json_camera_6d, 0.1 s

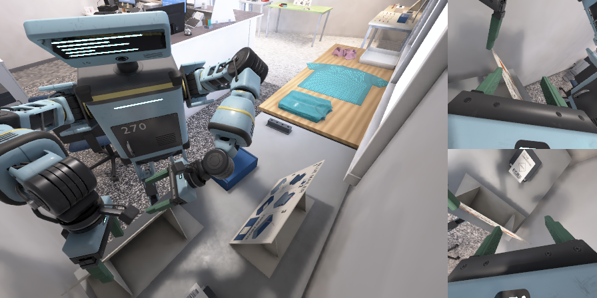R -244 228 442, 6 82 57, 20 55 -81, 90. L -200 126 556, -90 41 13, -25 -75 61, 80. Base. Camera 860, -1 -72 -70
{"right": {"position": [-0.244, 0.228, 0.442], "rotation": [0.979, -0.163, 0.125, 0.196, 0.553, -0.810], "gripper": 0.090}, "left": {"position": [-0.200, 0.126, 0.556], "rotation": [-0.351, -0.517, -0.781, -0.252, -0.751, 0.610], "gripper": 0.080}, "base": [0.000, 0.000, 0.000]}

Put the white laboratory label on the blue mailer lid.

{"right": {"position": [-0.242, 0.228, 0.442], "rotation": [0.979, -0.162, 0.126, 0.196, 0.553, -0.810], "gripper": 0.090}, "left": {"position": [-0.166, 0.129, 0.540], "rotation": [-0.193, -0.626, -0.755, -0.352, -0.674, 0.649], "gripper": 0.041}, "base": [0.000, 0.000, 0.000]}
